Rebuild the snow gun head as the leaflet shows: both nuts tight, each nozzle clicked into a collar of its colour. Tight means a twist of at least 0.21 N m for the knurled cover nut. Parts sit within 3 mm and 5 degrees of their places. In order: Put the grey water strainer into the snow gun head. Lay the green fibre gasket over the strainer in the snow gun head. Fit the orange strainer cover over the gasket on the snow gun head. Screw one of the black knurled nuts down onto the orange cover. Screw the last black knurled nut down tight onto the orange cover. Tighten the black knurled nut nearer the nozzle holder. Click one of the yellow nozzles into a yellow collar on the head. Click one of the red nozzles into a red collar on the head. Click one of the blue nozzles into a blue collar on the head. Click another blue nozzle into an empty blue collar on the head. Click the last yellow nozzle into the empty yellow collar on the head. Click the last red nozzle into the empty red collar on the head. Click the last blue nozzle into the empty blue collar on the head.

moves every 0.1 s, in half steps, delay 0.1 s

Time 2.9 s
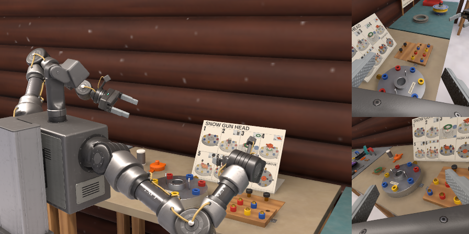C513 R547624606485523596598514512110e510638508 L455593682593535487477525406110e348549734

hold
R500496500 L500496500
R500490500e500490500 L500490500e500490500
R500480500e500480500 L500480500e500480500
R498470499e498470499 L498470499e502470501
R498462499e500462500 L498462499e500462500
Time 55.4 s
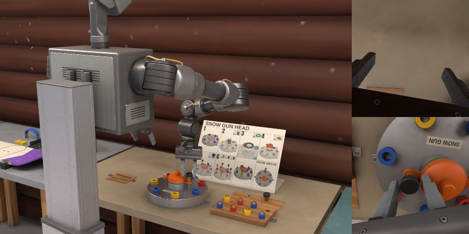C513 R514668684500600500400500509037e556574649 L462654767529588536578500437110e393560766

R498500499500384500500e500476510
R498500499502384501500
R500498500500382500500
R501500498500384500500e495474514
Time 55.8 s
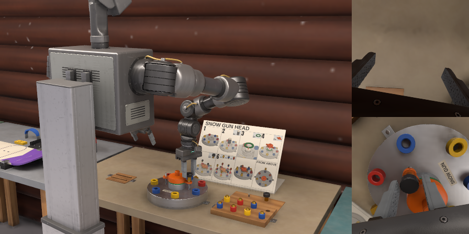C513 R513668683500600500426500433037e556569651 L462654767529588536578500437110e393560766

R500498500500382500500
R500500500500382500500
R500500500500384500500
R500500500500384500500e491472516
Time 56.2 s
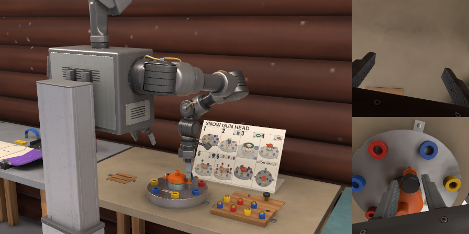C513 R513668683500600500500500400037e555564654 L462654767529588536578500437110e393560766

R500498500500384500500
R500500500500382500500e492484511
R501500498500384500500
R501500498500384500500e501504498
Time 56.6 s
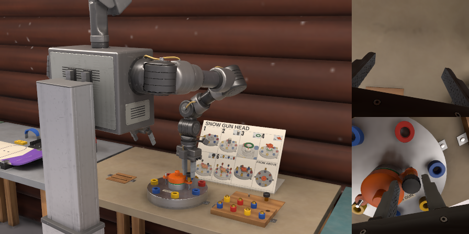C513 R514668684500600500574500433037e553560657 L462654767529588536578500437110e393560766

R500500500500384500500
R500500500500382500500e500500500
R500498500500382500500e501502498
R498500499500382500500
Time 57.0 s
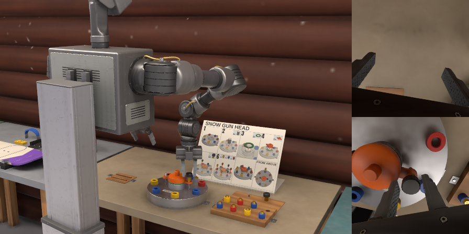C513 R514668684500600500600500508037e553559658 L462654767529588536578500437110e393560766

R500500500500382500500e501502498
R500500500499382502500
R501500498499382502500e502504497
R501500498500384500500
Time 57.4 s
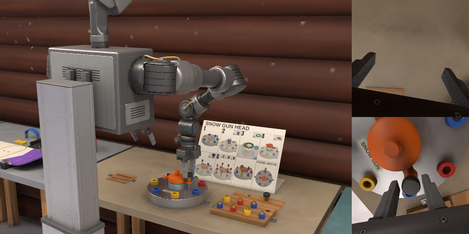C513 R514668683500600499561500580037e553559658 L462654767529588536578500437110e393560766

R500500500500384500500e502506497
R500500500500382500500
R500500500500382500500
R500498500500390500483
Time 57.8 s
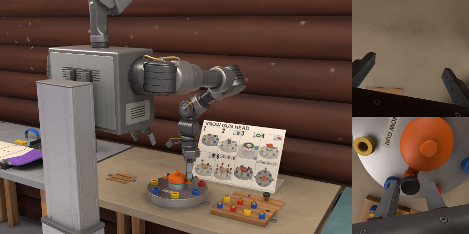C513 R514668683501600500482500598037e553560658 L462654767529588536578500437110e393560766

R499498502500426500500
R500500500500466500500
hold
R499500502
